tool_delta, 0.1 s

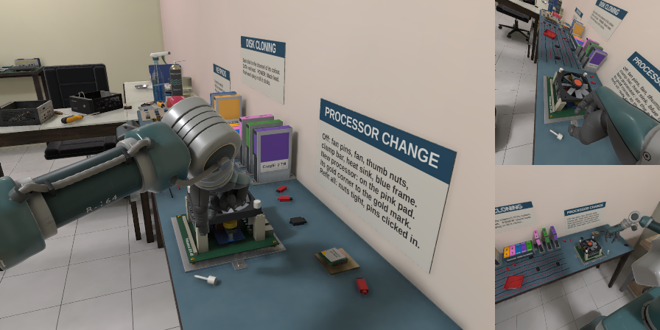R -68 309 510, -14 98 11, 26 -7 96, 13, tips 15 27 125, 15 66 125, 6 43 73, -9 40 66, -21 39 59. Base. Camera 429, 0 38 92, 100 1 0

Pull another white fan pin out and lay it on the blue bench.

R520530498498473490501t500500500i500500500m499500500r500500500l500500500 B500500500
